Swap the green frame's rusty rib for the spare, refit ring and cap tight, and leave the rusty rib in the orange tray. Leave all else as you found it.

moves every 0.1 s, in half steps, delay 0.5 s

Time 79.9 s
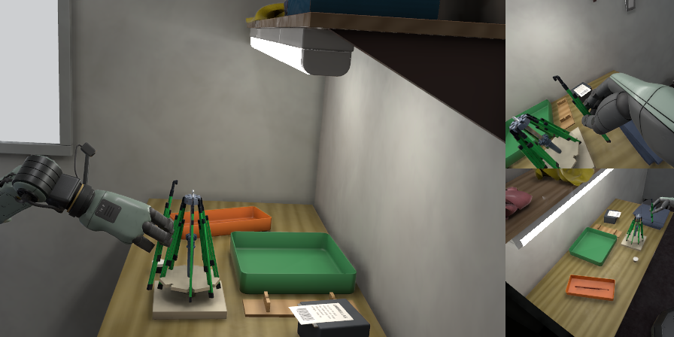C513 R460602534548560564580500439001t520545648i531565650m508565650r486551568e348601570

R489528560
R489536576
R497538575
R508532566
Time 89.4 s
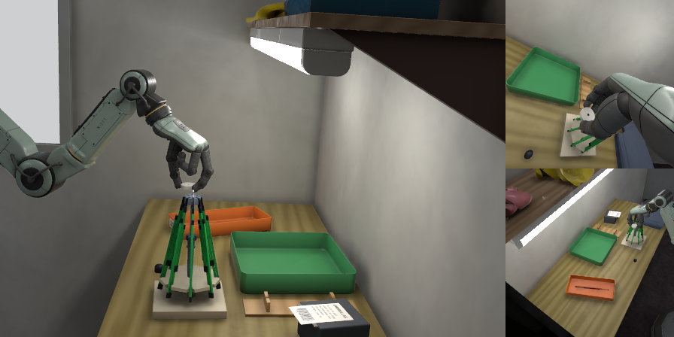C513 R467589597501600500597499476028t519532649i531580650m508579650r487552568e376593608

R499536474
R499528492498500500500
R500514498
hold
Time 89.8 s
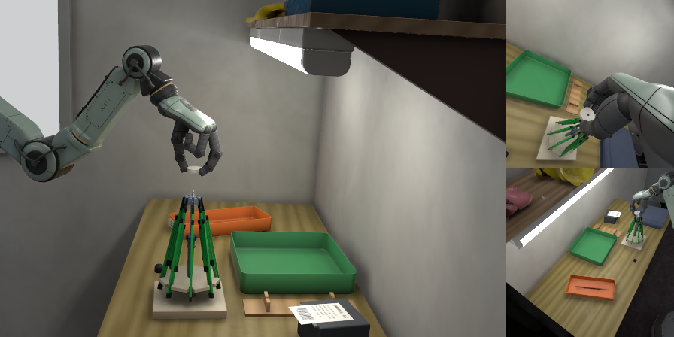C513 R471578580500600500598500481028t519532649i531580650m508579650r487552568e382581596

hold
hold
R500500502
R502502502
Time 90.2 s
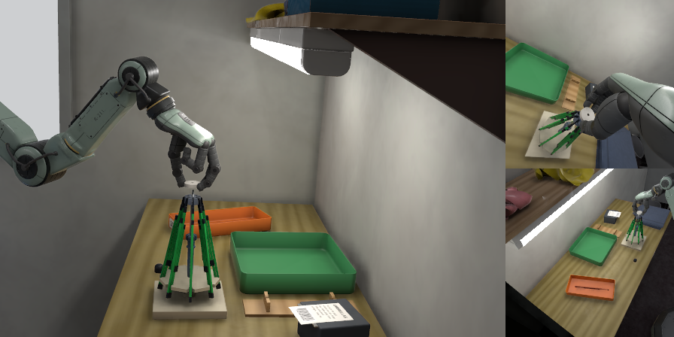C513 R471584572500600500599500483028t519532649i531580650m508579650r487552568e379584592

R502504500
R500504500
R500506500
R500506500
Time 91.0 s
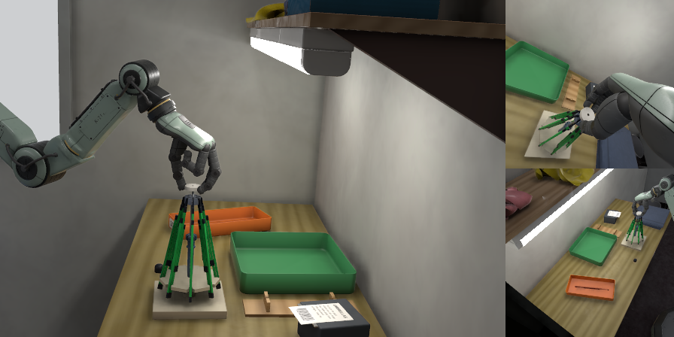C513 R471586572500600500599500483028t519532649i531580650m508579650r487552568e379584593

hold
R498504500
R498510500
R500512500
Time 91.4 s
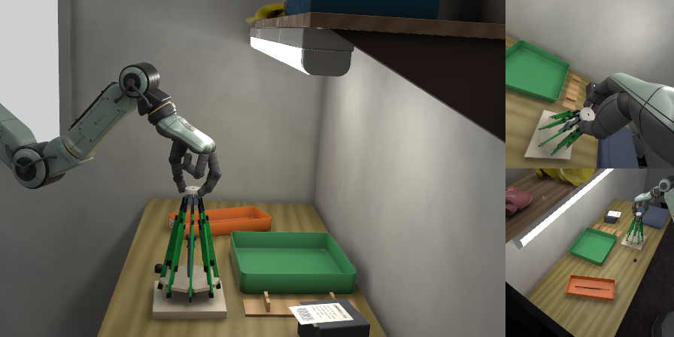C513 R471587572500600500599500483028t519532649i531580650m508579650r487552568e378585593

R500512500
hold
hold
hold
R500500500500500500500
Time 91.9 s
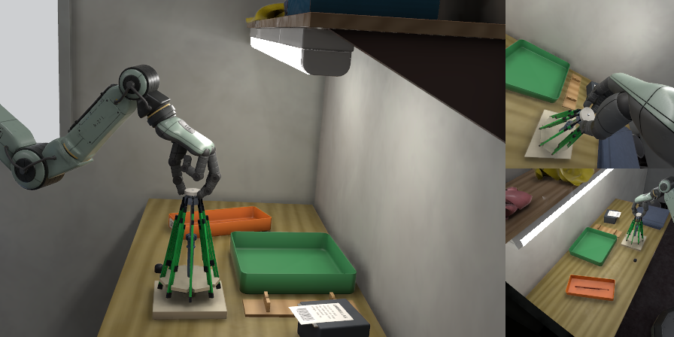C513 R471588572500600500599500483028t519532649i531580650m508579650r487552568e378586593

hold
hold
hold
R500504500t500505499i499497500m500498500
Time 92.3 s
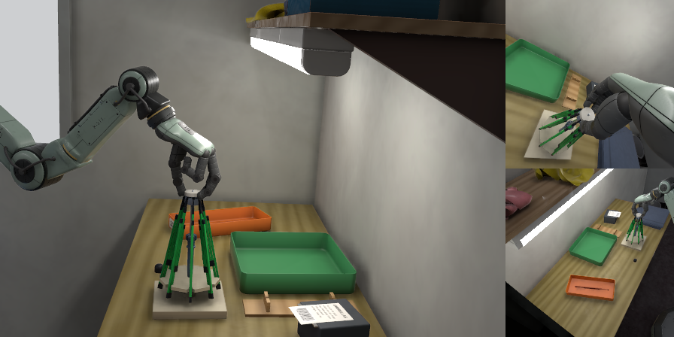C513 R471589572500600500599500483028t519532649i531580650m508579649r487552568e377586593

R500508500t500501500i500499500m500499500
Rt500499500i500501500m500501500
hold
Rt500499500i500501500m500502501
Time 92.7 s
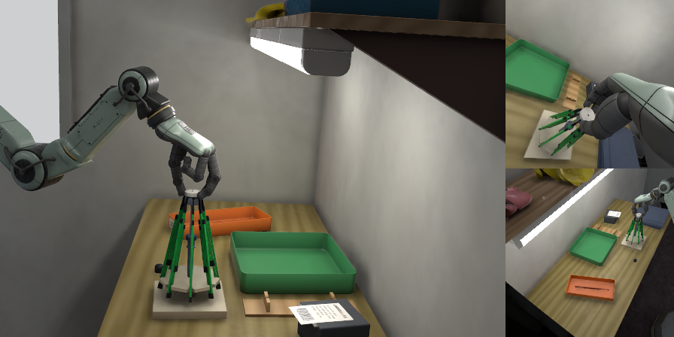C513 R471589572501600500599499483028t519532649i531580650m508579650r487552568e377586593

Ri500502500m500503501
Rt500496500i500504500m500506501
R498504500t500493500i500508500m500512501r500498505
R500492500t500493500i500508500m500513501r500497508
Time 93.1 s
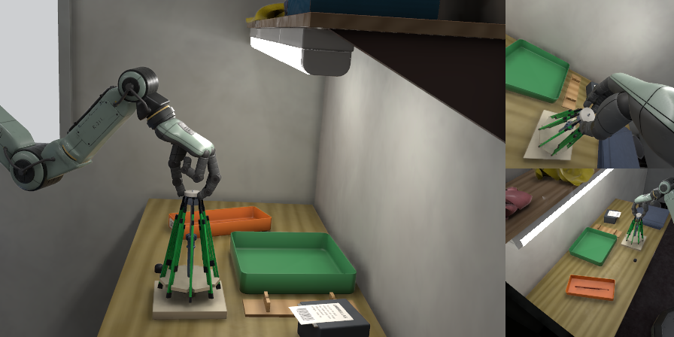C513 R471589572501600499599499483030t519530649i531580650m508579649r487552568e377586593

R500472500500498502500t500502500i500498500m500499500r500497508
R501454508500496500500r500499506
R502448520500490500500r500500504
R505468554498472500500
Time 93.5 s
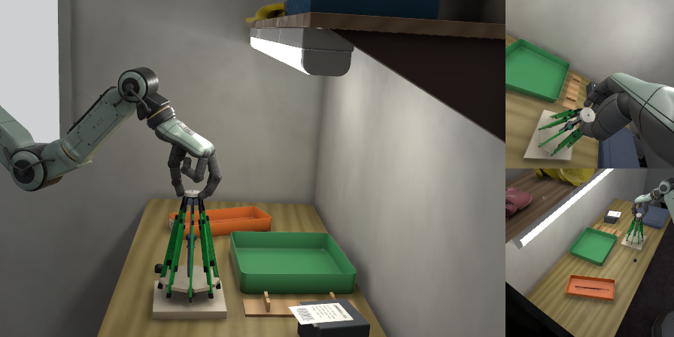C513 R471590572501600499599499483036t519528649i531584650m508583649r487552568e377587593

R504500584498456500500
R493540588498454500500
R477570573498462500500
R467588558500470502500
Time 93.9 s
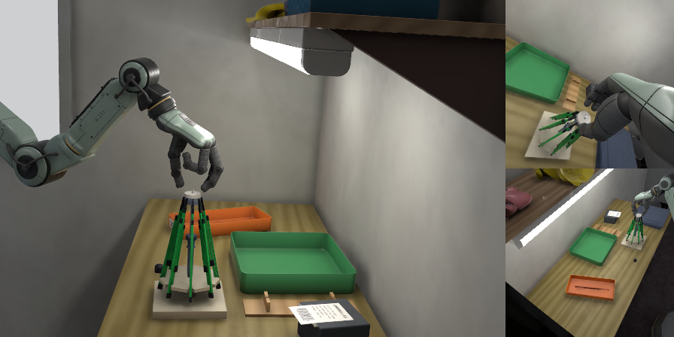C513 R472583573500600500599500486038t519527649i531584650m508585650r487548578e379584593

R463594547502476502500
R460596539502482500500
R460598537500484500500
R458596535500484502500
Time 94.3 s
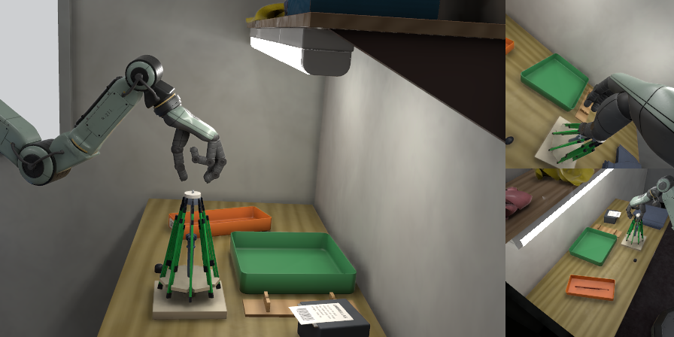C513 R471586590500600497599500516037t519528649i531583650m508584650r487549579e380584597

R458596535502484502500
R458594535502486500500
R457594540502486500500
R460586539504486501500
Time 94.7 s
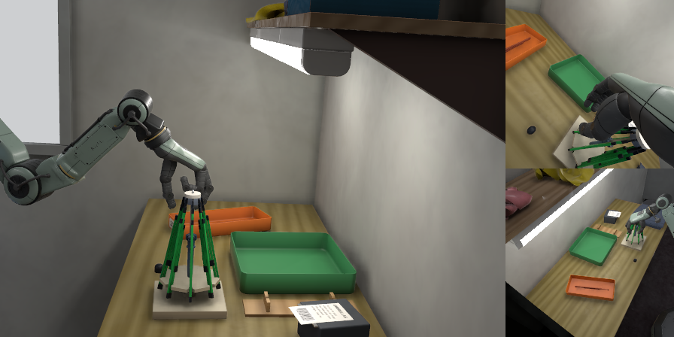C513 R463607600501600497595500533037t519528649i531583650m508584650r487549579e369598602

R466578536504486501500
R479562525
R489546509500496500500
R496524502
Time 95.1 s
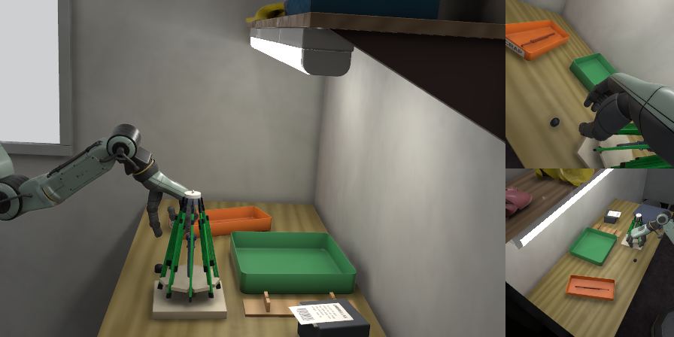C513 R453628608500600498590501543037t519528649i531583650m508584650r487549579e356610607

hold
hold
hold
hold
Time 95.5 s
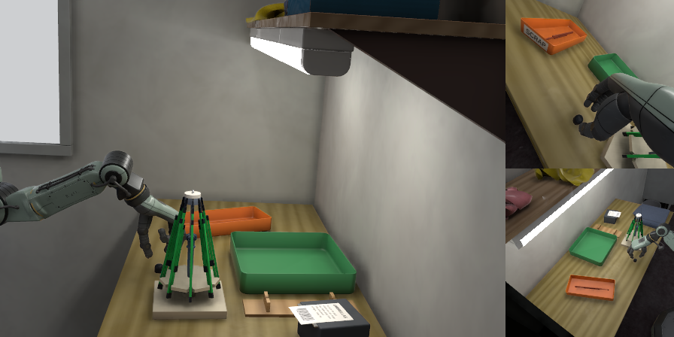C513 R447644615500600500586500551037t519528649i531583650m508584650r487549579e345617610

R500514500
R500528500t500501500i500498500m501499500
R500534500t500505500i500494500m501495500
R500530498t500508500i500491500m500492500
R500520498t500511500i500494500m500490500
Rt500505500i500494500m500495500
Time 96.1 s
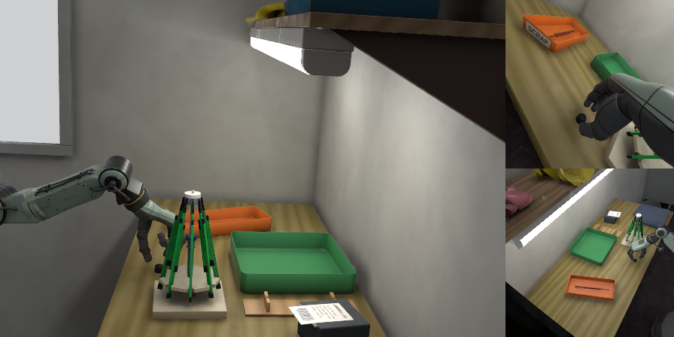C513 R447646615500600500586500551037t519528649i531583650m508584650r487549579e344617610

Rt500501500m500496500
Rt501503498i499498499m500499499
Rt501508498i499497499m500498499r500500497
Ri499498499
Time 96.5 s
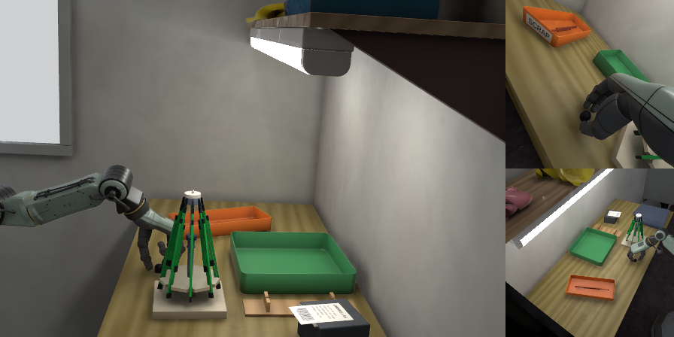C513 R447652615500600500586500551027t519532649i531578650m508579650r487549579e342618611

Ri499496499m500497499r500500496
Rr500500497
Rr500500497
Rr500500497
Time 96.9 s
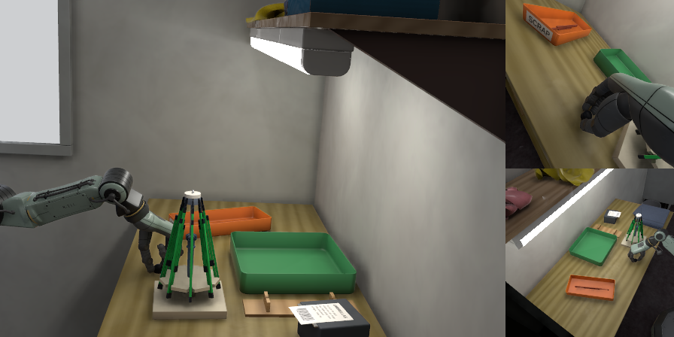C513 R447653615500600500586500551019t519536649i531573650m508574650r487549579e342618611

R500496500
R500482500r500501497
R502464500
R511442493502494500500
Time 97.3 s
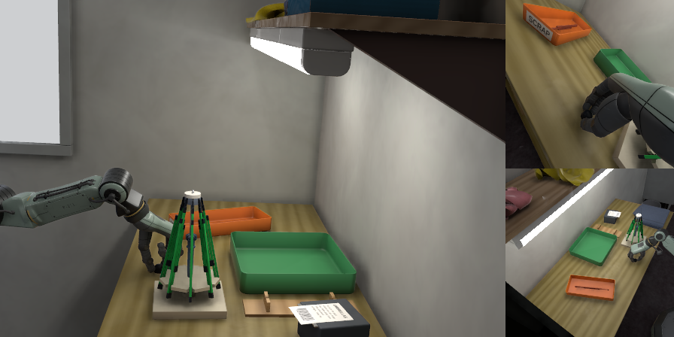C513 R447653615500600500586500551018t519537649i531574650m508574650r487549575e342618611

R522422485502486502500i500496499r500501498
R532408478502482502500
R537404473502478504500t500509498i499495499r500501498
R539404471502478504500t500510497m499496498r500501499
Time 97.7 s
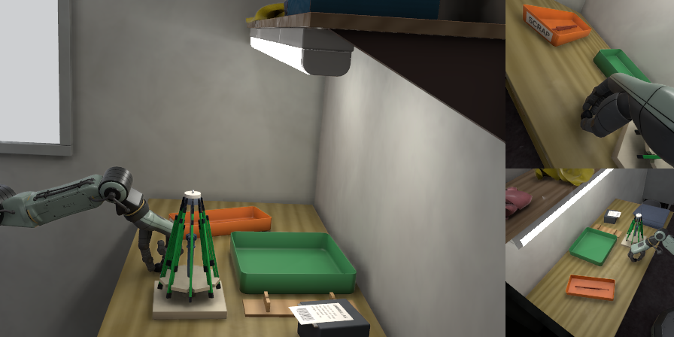C513 R447652615500600500586500551018t519537649i531574650m508574650r487549571e342618611

R539402471502478502500i499495498
R537402469502480502500t501510497
R536402467502480502500
R534402466502482502500
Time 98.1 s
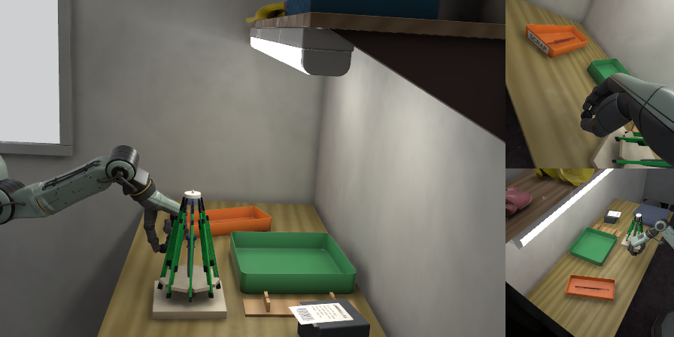C513 R451636612500600501581500558018t519537649i531574650m508574650r487551569e353612607

R532404464502484500500
R532404462502484500500
R529406456502484500500
R526410446500482498500
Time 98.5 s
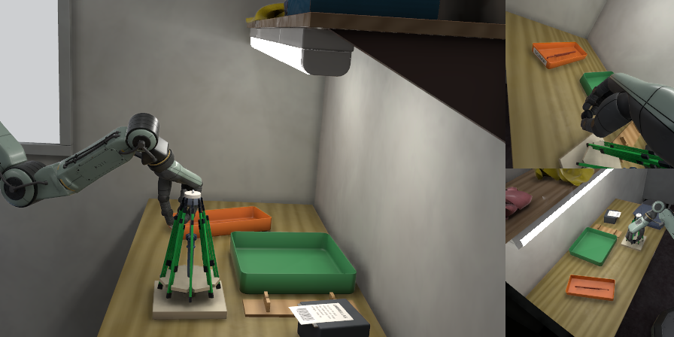C513 R460614606497600502570500571017t519538648i531573650m508574649r487551568e370597599

R523420439500480496500
R514448434498480496500
R506474433498480496500
R500492436498480496500
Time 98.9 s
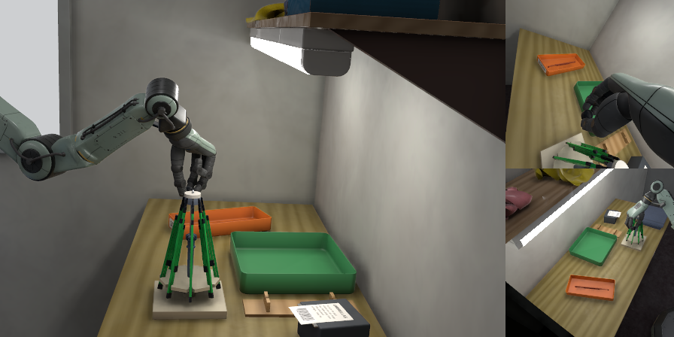C513 R467593598496600504560499580017t519538648i531573650m508574649r487551568e383577591

R497514444496480497500
R495532456496484497500
R497538478498492498500
R501532492
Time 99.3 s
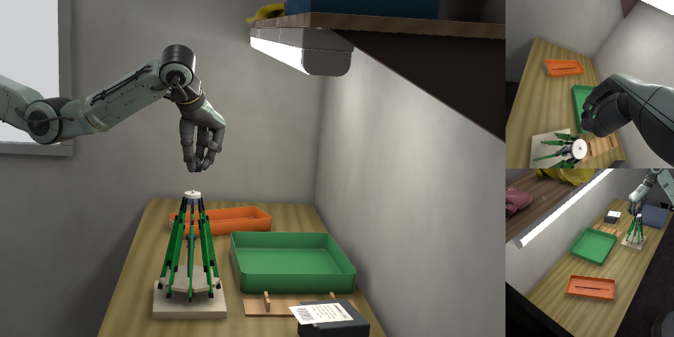C513 R472576585497600503547499588017t519538648i531573650m508574649r487551568e390554583

R500518500
hold
hold
hold
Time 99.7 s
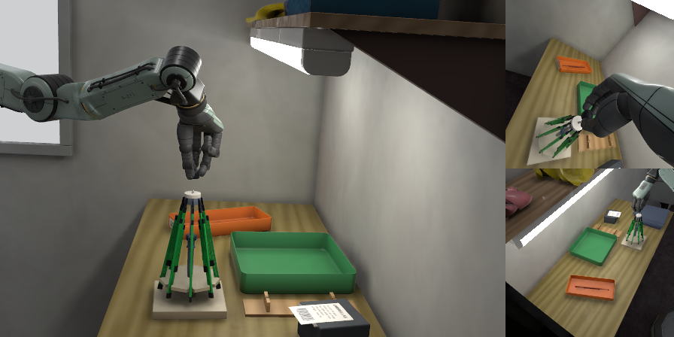C513 R471579572499600501533500594017t519538648i531573650m508574649r487551568e391542576

R500502500
R500506500
R500508500
R500508500
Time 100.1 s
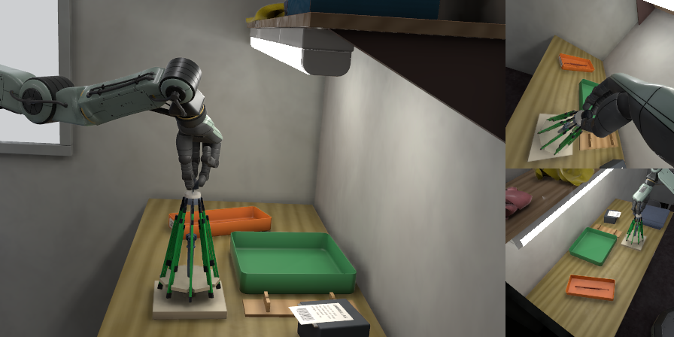C513 R471583571500600500533500595017t519538648i531573650m508574649r487551568e390544576

R498508500
R498506500t501508498m500497499
R500504500t501506498i499496499
Rt501505499
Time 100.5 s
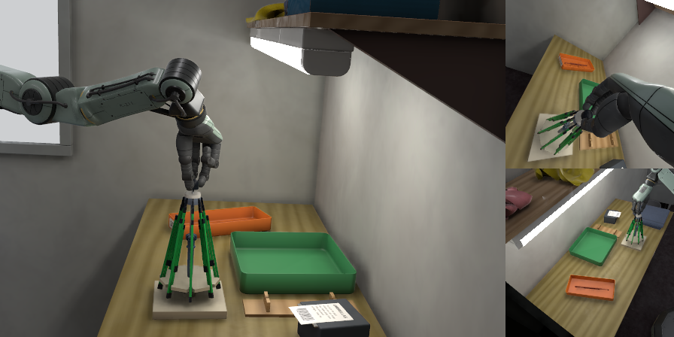C513 R471584571500600500533500595017t519538648i531573650m508574649r487551568e390544576

Rt501506499
hold
R500502500500502500500
R500502500500514500500
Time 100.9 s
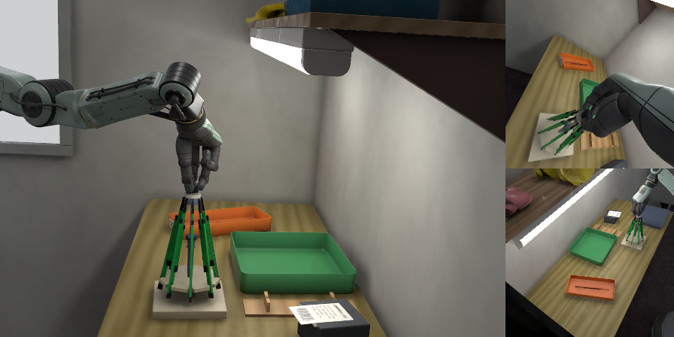C513 R471585572500600500533500594017t519538648i531574650m508575649r487551568e390545576

R500502500500528500500
R498502500500536500500t501508498i499495499
R498502500500536500500t501509498m500496499
R500502500500544500500
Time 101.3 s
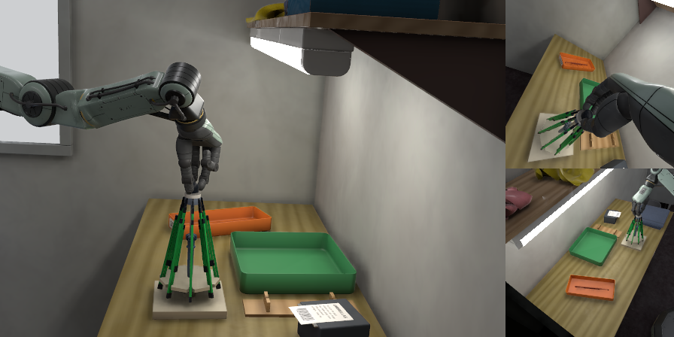C513 R471585572500600500533500594017t519538649i531574650m508575649r487551568e390545576

R500502500500554500500i499495498
R498502500500558500500i499494498m500495498
R500502500500566500500
R500502500500576500500
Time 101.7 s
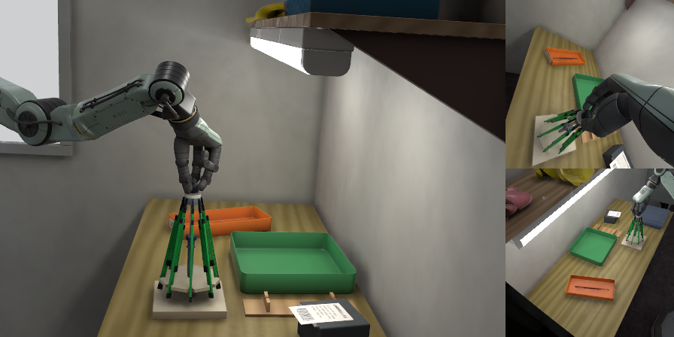C513 R471585572500600500552500585017t518538648i531574650m508575649r487551568e387556577

R498502500500582500500
R498502502500586500500
R500502502498588500500
R500502502498590500500
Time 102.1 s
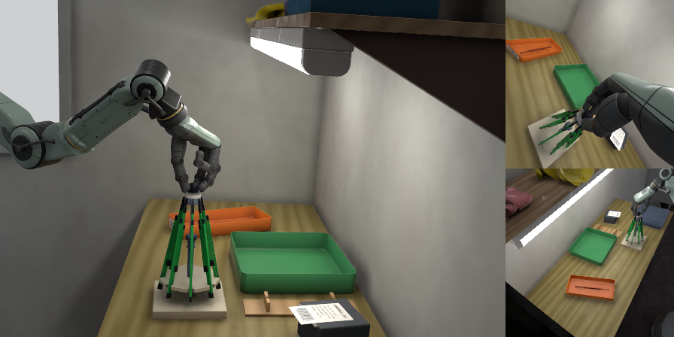C513 R471585572500600500582500557017t518538648i531574650m508575650r487551568e383570580

R500502502498592500500
R500502502498592500500
R500502502498590500500
R500500502498590502500
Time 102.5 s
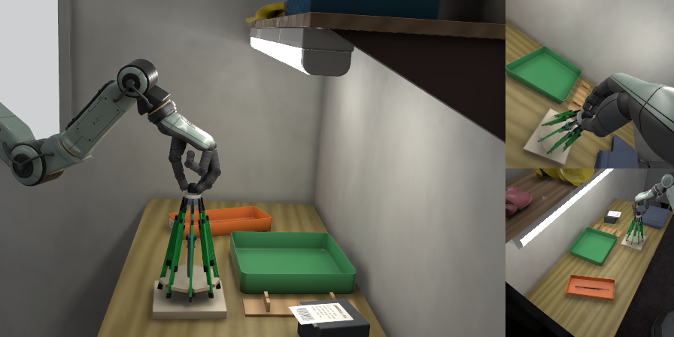C513 R471585572500600501600500498017t518538648i531574650m508575649r487551568e379582588

R500498502498588502500
R500494502498584502500
R500490502498568500500
R498490502498534500500
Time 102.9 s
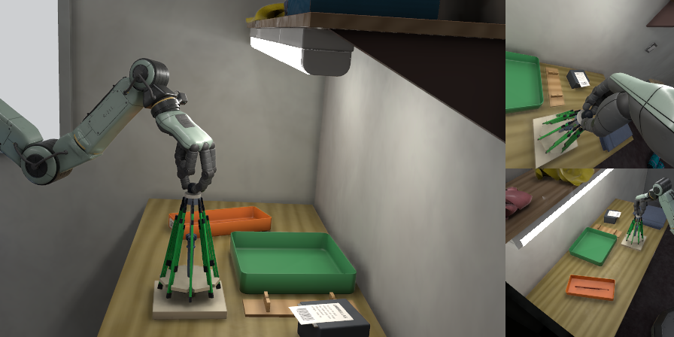C513 R471585572501600501575500434017t518538649i531574650m508575649r487551568e381584600

R498492502
Rt503509498
hold
R498498500500500500500
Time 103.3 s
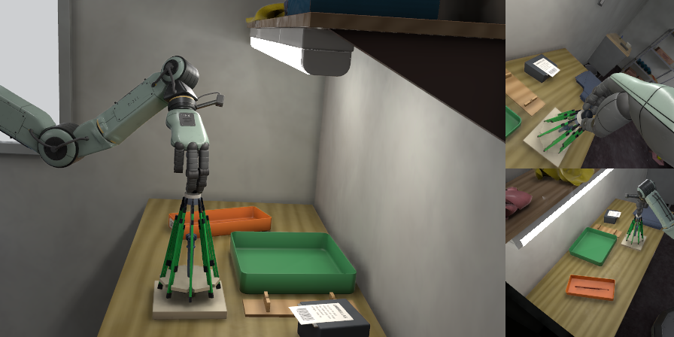C513 R472585572500600501520501402017t518538649i531574650m508575650r487551568e388575608

hold
hold
hold
R498498500
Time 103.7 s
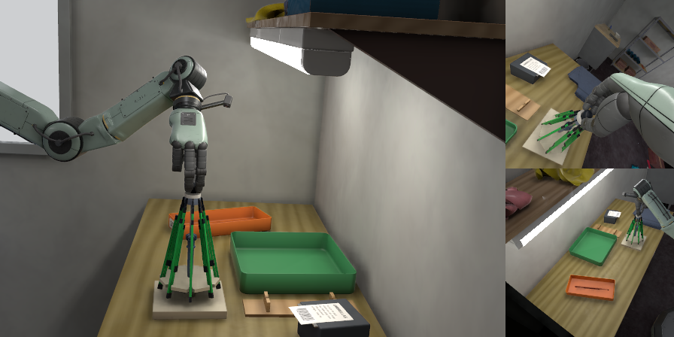C513 R472585572500600500511500401017t519538649i531574650m508575650r487551568e390571610

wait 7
R498496500t501507498i499495498m500496498
R498492502500502500500t500503499i500498499m500498499
R498492502500504500500t500499500i500501500m500501500
hold
Rt500499500
R500498500500494500500t500499500i500501500m500501500
R503504494500486500500t500497500i500502500m500502500
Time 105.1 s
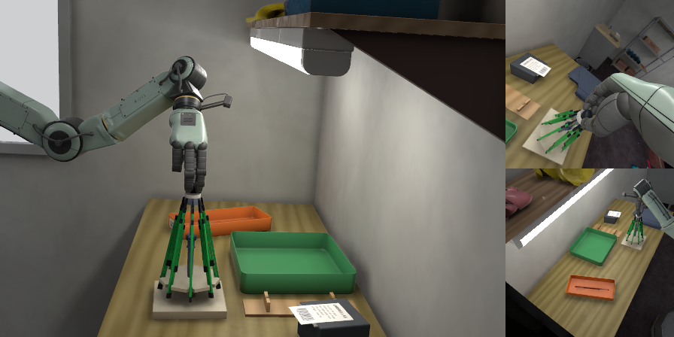C513 R472585572500600500511500401017t519538649i531574650m508575650r487551568e390571610

R507508489500480500500t500496500i500504500m500504500
R511508489500474500500t500496500r500499501
R513504492500470500500t501498500m500501500
R515504494500466500500r500500501
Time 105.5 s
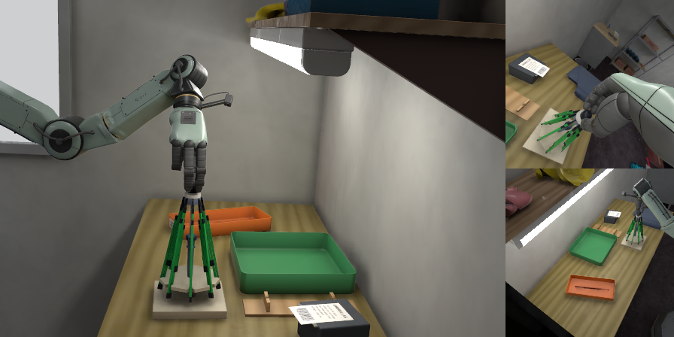C513 R471584573500600500510500400019t519537649i531576650m508576650r487551568e391571610

R518504496500464498500
R516504498500460498500t503503500
R514504498500458500500
R514504498500458500500t502505499
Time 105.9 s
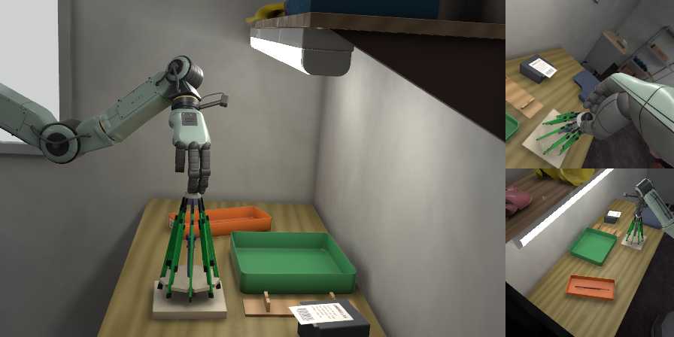C513 R473585571500600500524500403029t518532649i531579650m508580650r487551568e389573608

R516504498500458498500t501506499
R514504496500458498500t500506499
R509504495500460500500t499506499
R507502495502462500500t498505499
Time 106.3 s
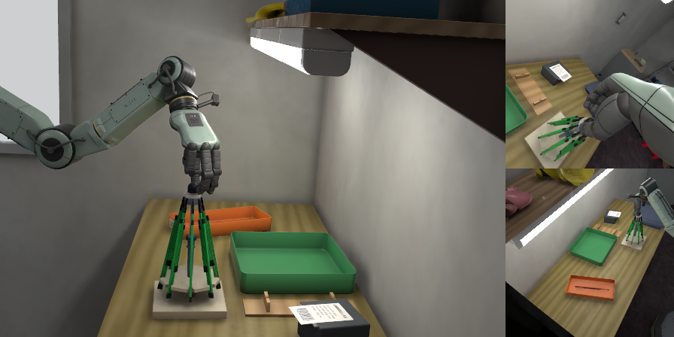C513 R476585571500600500551500414032t519528649i531580650m508579650r487551569e387576605

R507502493502464500500t496503499
R505502493500464498500
R503502494500464498500t495501500
R501500494502464500500t494499500
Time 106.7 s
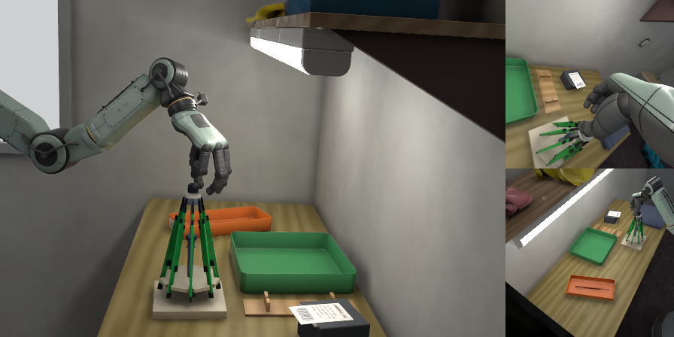C513 R480585571500600500575500434030t522531649i531580650m508579650r487551569e385578601

R499502494502462500500t495497501
R498502496500462500500t496495501
R496502499500464500500t497494501
R494502497502464500500t498493501
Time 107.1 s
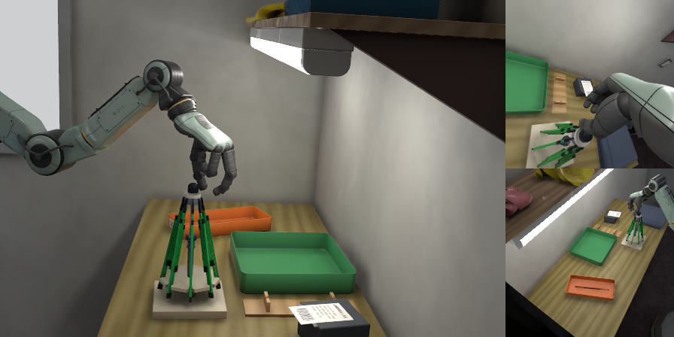C513 R481585571500600499591500458025t523536648i531580650m508579650r487551569e384578597

R492502497502464500500t498492501
R490502499502462500500t500492501
R488502501500462500500t501492501
R488500503500460500500
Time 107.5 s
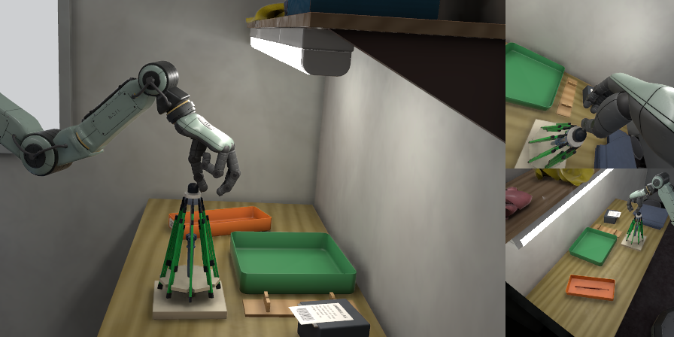C513 R482585570500600499599500485023t518538648i531580650m508579650r487551569e384576592

R488500503502460502500t502494501
R486500504502462502500t503495501
R484500504500462500500t503496501
R485500506500462500500t504497501
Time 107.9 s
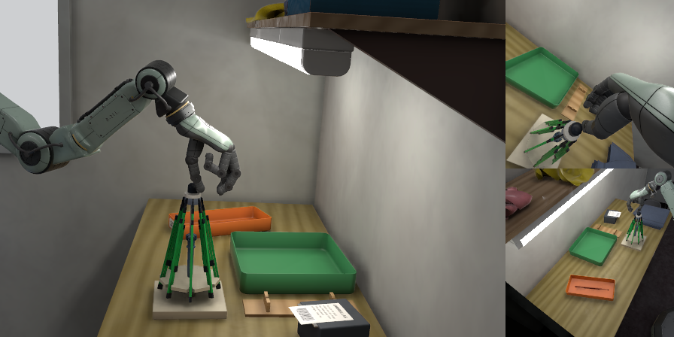C513 R481585570500600500599500513027t516534648i531580650m508579650r487551569e383574587

R485500506502462500500t504498501
R485500508502460500500
R485500508500460502500t504501500
R485498508500464502500t503502500
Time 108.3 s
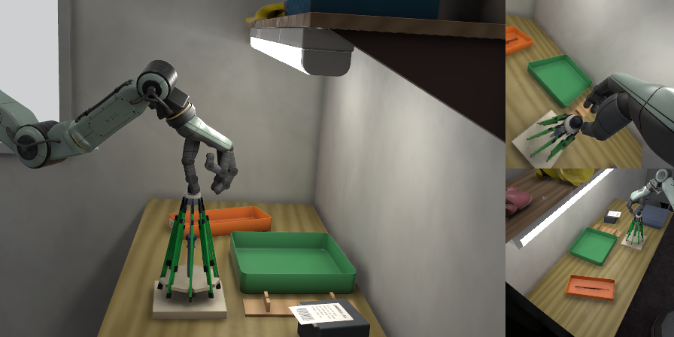C513 R479585570500600500591500542030t516530649i531580650m508579650r487551569e384570583

R487500508500468500500t503503500
R489500507500472500500t503503500
R493500505502476500500t503504499
R496498502t502504499
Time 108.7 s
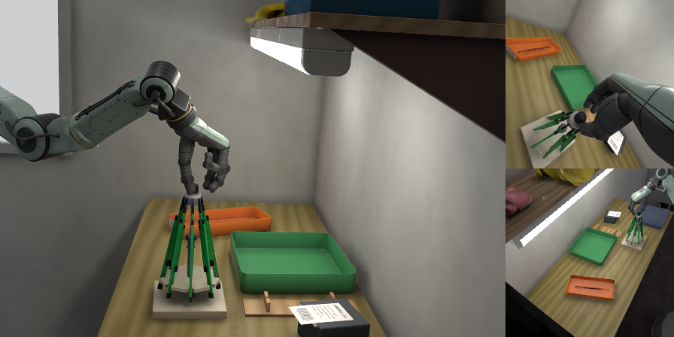C513 R476585571501600500577500564032t518528649i531580650m508579650r487551569e385564580

R498500502500498502500t502505499
hold
R500498502500500500500t501505499
Rt501506499
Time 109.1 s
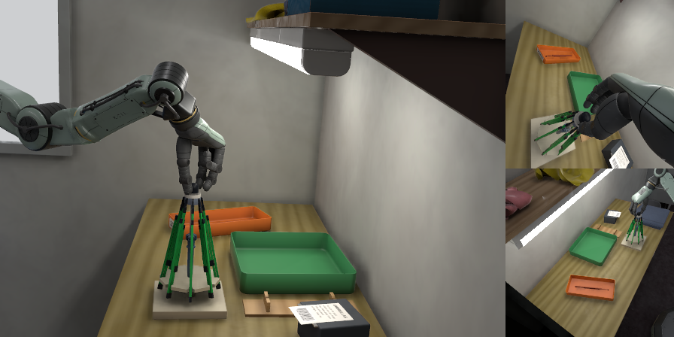C513 R473586573500600499554500584032t520529650i531580650m508579650r487551569e387558578

hold
Rt501506499
R499498504t501507499
R497498504
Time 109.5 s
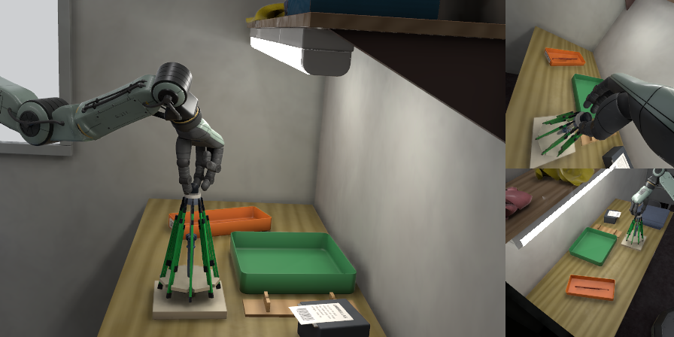C513 R472586573500600500549500587031t520530649i531580650m508579650r487551569e388556578

R495498507
R495498509t501507498
R494498513
R494498515t501507498
R498498516
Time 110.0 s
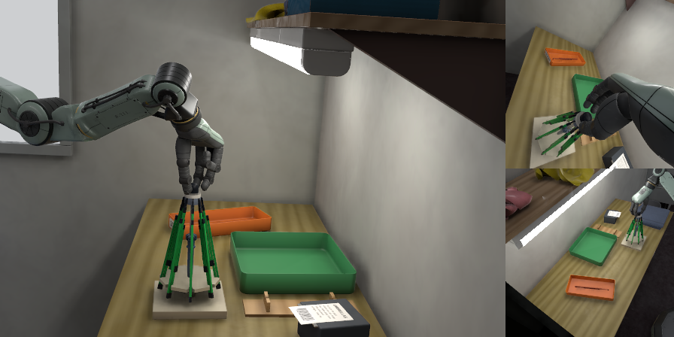C513 R472586573500600500549500587030t520530649i531580650m508579650r487551569e388556578

R500498516t501508499
R502500516
R504500518
R506498515t498506499
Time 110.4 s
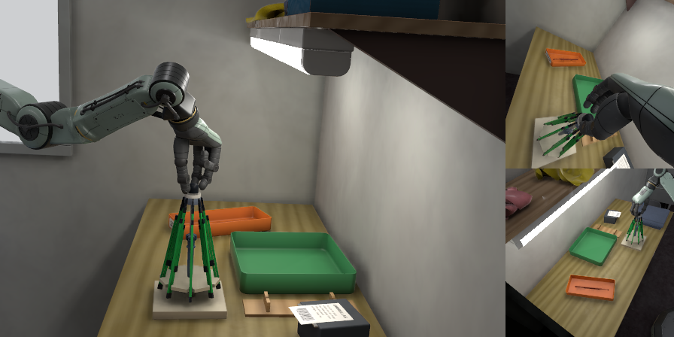C513 R471586574500600500549500587030t519531649i531580650m508579650r487551569e387559578

R508498513t497505499
R509500511t496503499
R511500511t495502499
R513500506
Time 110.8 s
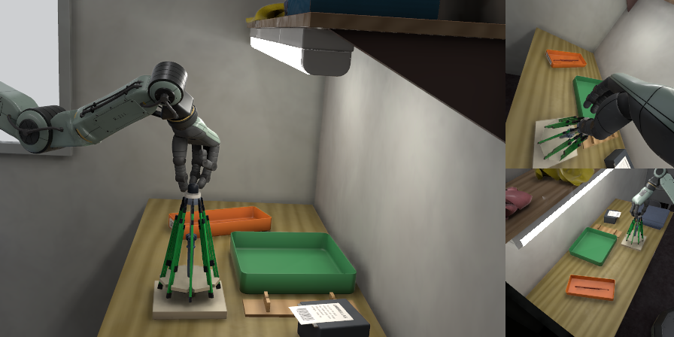C513 R470586577500600500549500587028t522533649i531580650m508579650r487551569e387561580

R513500504t495498500
R512500503t496497500
R514500500t496495501
R514500498t496494501
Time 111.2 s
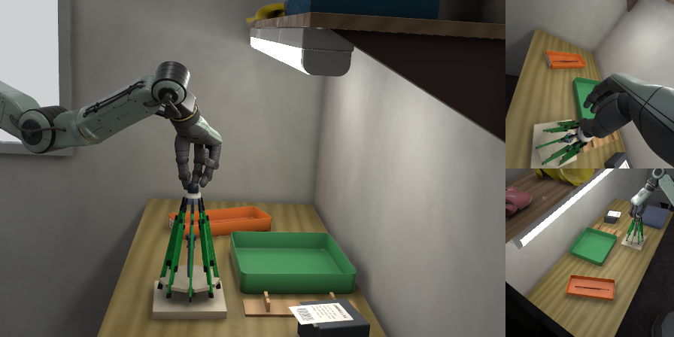C513 R471586580500600500549500587024t522537648i531580650m508579650r487551569e388561581

R514500496t496494501
R513502492t496494501
R513502488t497493501
R510502487t497492501
